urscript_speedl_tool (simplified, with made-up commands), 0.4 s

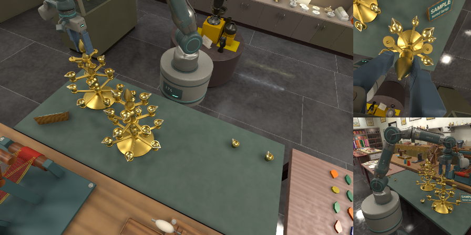R -388 553 763, 1 100 0, -89 1 45, 43. Base. Camera 878, 7 81 59, 100 -9 0

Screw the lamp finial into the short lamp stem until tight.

speedl(in_tool([0.037, -0.018, 0.000, -0.01, -0.01, -2.24]), a=5)
rq_move(134)
set_base([0.000, 0.000, 0.000])
